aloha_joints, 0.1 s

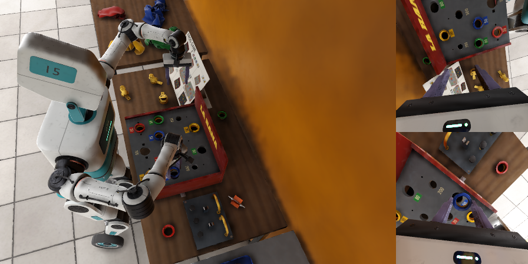R joints 111 21 -111 104 -73 74 118, 412 -58 184, -1 -1 -100, -66 -75 1, 56. L joints 126 69 -103 104 -73 107 -44, 400 370 329, 0 0 -100, -99 -17 0, 80. Torso joints 360. Base. Camera 471 -649 1400, 3 56 -83, 100 3 6
[2.191, 1.201, -1.796, 1.815, -1.268, 1.861, -0.773, 0.62, 1.930, 0.365, -1.929, 1.809, -1.280, 1.292, 2.058, 0.44, 0.360, 0.000, 0.000, 0.000]

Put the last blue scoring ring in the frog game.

[2.191, 1.201, -1.796, 1.815, -1.267, 1.861, -0.772, 0.62, 1.877, 0.303, -1.948, 1.775, -1.326, 1.243, 2.093, 0.36, 0.360, 0.000, 0.000, 0.000]
